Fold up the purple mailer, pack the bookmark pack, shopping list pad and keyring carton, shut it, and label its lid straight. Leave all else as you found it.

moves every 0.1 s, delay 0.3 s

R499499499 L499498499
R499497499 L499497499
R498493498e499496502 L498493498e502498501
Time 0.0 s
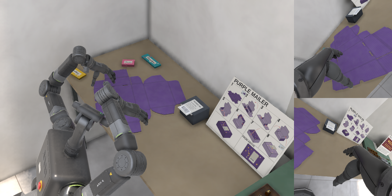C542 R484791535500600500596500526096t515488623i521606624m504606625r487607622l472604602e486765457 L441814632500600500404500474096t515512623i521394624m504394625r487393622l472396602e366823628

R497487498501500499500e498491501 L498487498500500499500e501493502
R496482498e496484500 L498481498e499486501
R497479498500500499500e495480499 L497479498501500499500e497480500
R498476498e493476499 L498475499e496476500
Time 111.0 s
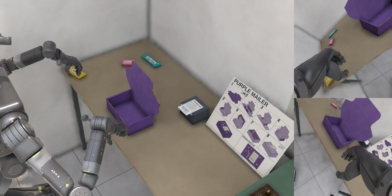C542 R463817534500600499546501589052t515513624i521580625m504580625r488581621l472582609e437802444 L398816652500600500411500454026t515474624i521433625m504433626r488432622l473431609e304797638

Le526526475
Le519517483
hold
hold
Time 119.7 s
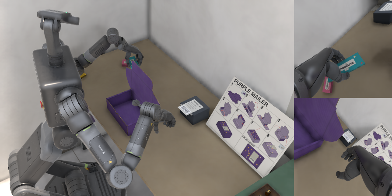C542 R519817551500600499564501577052t515513624i521580625m504580625r488581621l472582609e474802469 L482817679505599489405501470046t515483625i521423626m503423625r488422622l473427609e395817668

hold
hold
B496498504
B485494515
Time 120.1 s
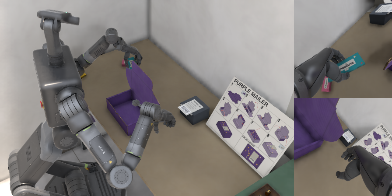C542 R519817552500600499564501577052t515513624i521580625m504580625r488581621l472582609e474802469 L480816676504599488404500472046t515483625i521423626m503423625r488422622l473427609e395817668

B471488529
B459483539
B453480544
B456481542
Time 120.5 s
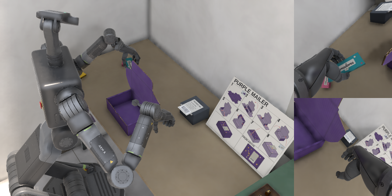C542 R518817553499600499562501578052t515513624i521580625m504580625r488581621l472582609e473802469 L477817676503599488404500471046t515483625i521423626m503423625r488422622l473427609e391817665

B465485535
B480491521
hold
hold
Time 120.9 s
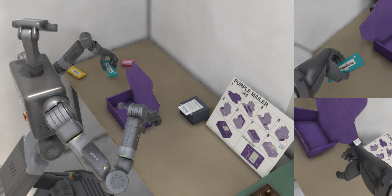C542 R501816551500600499551500586052t515513624i521580625m504580625r488581621l472582609e470802464 L443815668506599489409501458046t515483625i521423626m503423625r488422622l473427609e364817649

hold
hold
hold
hold
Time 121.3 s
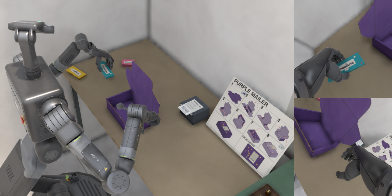C542 R501817552499600499549501587052t515513624i521580625m504580625r488581621l472582609e470802463 L440817668505599489410500456046t515483625i521423626m503423625r488422622l473427609e358817644

hold
hold
L512500479500501500500
L522500458500502500500t501486498m501505499
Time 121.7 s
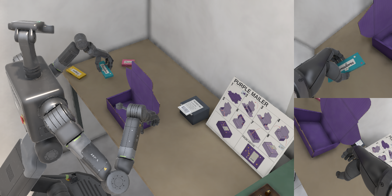C542 R500816551500600499549501587052t515513624i521580625m504580625r488581621l472582609e470802463 L439816667506599489410500456046t515483625i521423626m503423625r488422622l473427609e357817644

L529499444500503500500
L529499446500503500500
L529500445500503500500
L528501447500503500500
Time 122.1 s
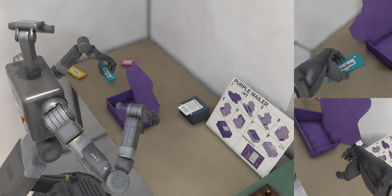C542 R500817552500600499549501587052t515513624i521580625m504580625r488581621l472582609e470802463 L445817657505599489410500457046t515483625i521423626m504423625r488422622l473427609e361818642

L528503446500503500500
L528505447499503500500
L528506446499504500500e528502480
L527506448e525497488
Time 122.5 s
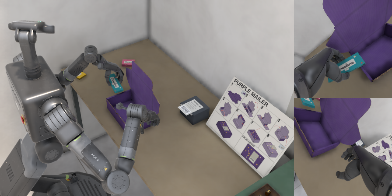C542 R500817551500600499549501587052t515513624i521580625m504580625r488581621l472582609e470802463 L456817637505599489408500461046t515483625i521423626m504423625r488422622l473427609e373821636

L527507448500503499500e526492498
L525507451500503499500e526488504
L516505468e518490504
hold
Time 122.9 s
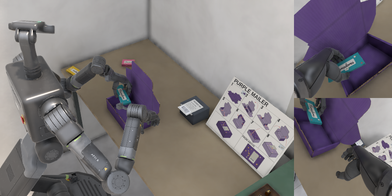C542 R500817551500600499549501587052t515513624i521580625m504580625r488581621l472582609e470802463 L469820613504599489406500465046t515483625i521423626m504423625r488422622l473427609e385822628

hold
hold
hold
hold
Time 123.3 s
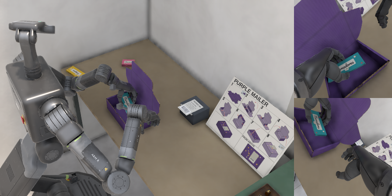C542 R500817551500600499549501587052t515513624i521580625m504580625r488581621l472582609e470802463 L475822602504599489406500467046t515483625i521423626m504423625r488422622l473427609e392818629

hold
L499499502
hold
hold
hold
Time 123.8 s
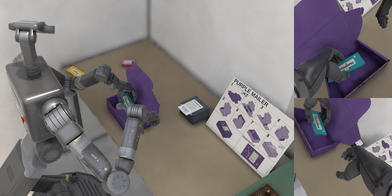C542 R500817551500600499549501587052t515513624i521580625m504580625r488581621l472582609e470802463 L475822602504599488406500467046t515483625i521423626m504423625r488422622l473427609e392818629

L502518498
L504536495
L504546495
L503542497500500500500
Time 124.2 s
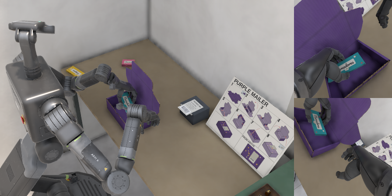C542 R500817551500600499549501587052t515513624i521580625m504580625r488581621l472582609e470802463 L475822602504599488406500467046t515483625i521423626m504423625r488422622l473427609e391818630

L501533499
L499521500t500489498i499506499m500504499r500501500
L499509501t500496500i500502500m500501500
L499503500t500501500i500499500m500499500r500499500l500499500
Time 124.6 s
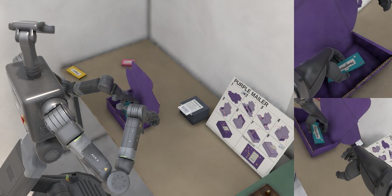C542 R500817551500600499549501587052t515513624i521580625m504580625r488581621l472582609e470802463 L477840600503599488405499467046t515483625i521423626m504423625r488422622l473427609e385822627

Lt500501500i500498500m500498500r500498500l500498500
Lt500501500i500498500m500498500r500497500l500497500
Lt500502500i500498500m500497500r500497500l500497500
Lt500506500i500495500m500494500r500495500l500493500
Li500495500m500492500l500489500
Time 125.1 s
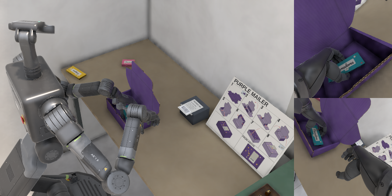C542 R500817551500600499549501587052t515513624i521580625m504580625r488581621l472582609e470802463 L477844600504599489405500467050t515485625i521421626m504421625r488421622l473425609e383823626

Lm500492500r500497500
hold
hold
hold
L500473501
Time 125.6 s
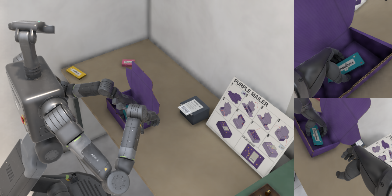C542 R500817551500600499549501587052t515513624i521580625m504580625r488581621l472582609e470802463 L477844600504599489405500467061t515491625i521416626m504414625r488416622l473414609e383823626

L498448503m500500501e523484516
L490438512500498500500m500503501e521477528
L478447524500496500500t500504500i500496500m500499500r500496500l500499500e507480530
L467464537500495500500t500509500i500490500m500493500r500490500l500494499
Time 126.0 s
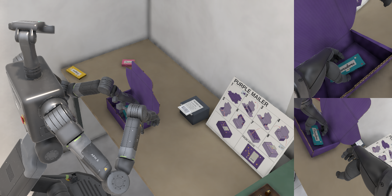C542 R500817551500600499549501587052t515513624i521580625m504580625r488581621l472582609e470802463 L477837600504599488405500467063t515491625i521415626m504411625r488415622l473413609e384823626

L459481546500494501500t500510500i500490500r500490500l500494498
L454495550500493501500l500495498
L454503550500492500500l500496498
L454508550500492500500l499495498
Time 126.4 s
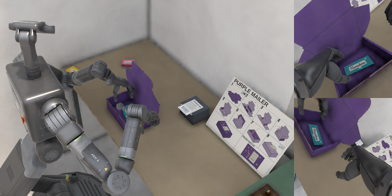C542 R500817551500600499549501587052t515513624i521580625m504580625r488581621l472582609e470802463 L468819611505599489407501462075t515497625i521408626m504408626r488408622l473408608e387816637

L455510550500492501500
L455510550500493501500
L456510549500493501500
L456510549500493500500
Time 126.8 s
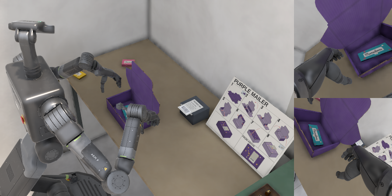C542 R500817551500600499549501587052t515513624i521580625m504580625r488581621l472582609e470802463 L449820631506599489412500452082t515502625i521405626m504405626r488404622l473406608e365815646

L456510549500492500500
L456510548500492500500
L456510548501493501500
L456511549501493501500e457484483
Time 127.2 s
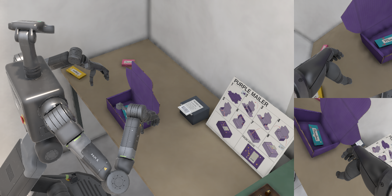C542 R500816551500600499549501587052t515513624i521580625m504580625r488581621l472582609e470802463 L433824648507599489417500445082t515502625i521405626m504405626r488404622l473406607e337807651

L457510549500492500500
L456511550500492500500
L456510549501492501500
L456510549501492501500
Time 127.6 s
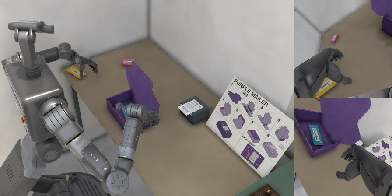C542 R500816551500600499549501587052t515513624i521580625m504580625r488581621l472582609e470802463 L413829670508599490423500436082t515502625i521405626m504405626r488404622l473406607e316797647

L460509545500493500500
L474506530
L490502512
L500500501501499501500
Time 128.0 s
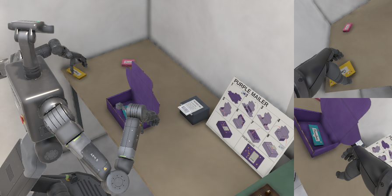C542 R500816551500600499549501587052t515513624i521580625m504580625r488581621l472582609e470802463 L395833690509599491431500428082t515502625i521405626m504405626r488404622l473406607e307795639

hold
hold
hold
hold
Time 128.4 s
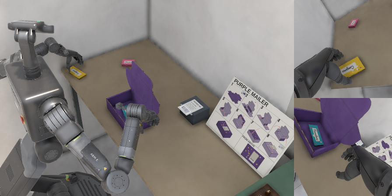C542 R500816552500600499549501587052t515513624i521580625m504580625r488581621l472582609e470802463 L390834696509599492433500426082t515502625i521405626m504405626r488404622l473406607e305795638

hold
L503499499
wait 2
L501499499
hold
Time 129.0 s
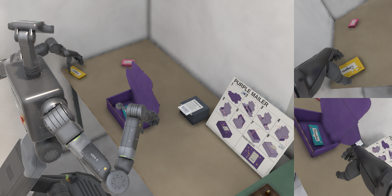C542 R500816552500600499549501587052t515513624i521580625m504580625r488581621l472582609e470802463 L390834695509599492433500426082t515502625i521405626m504405626r488404622l473406607e305795638

hold
L501512500t500496500i500504500m500504500r500504500l500502501
L501523500
L500526500t500496500i500504500r500504500
L500520500t500497500i500501500
L501512499t500487500i500506500m500504499
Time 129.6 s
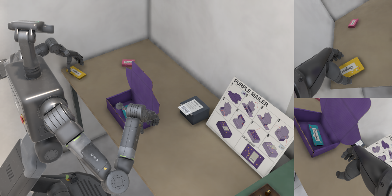C542 R500816551500600499549501587052t515513624i521580625m504580625r488581621l472582609e470802463 L390836695509599492433500426081t515501625i521406626m504406626r488405622l473406607e305795638

Lt500499500i500501500m500501500
hold
Lt500500499i500501499m500503500r500502500l500503501
Lt500493500i500508500m500509500r500508500l500508501
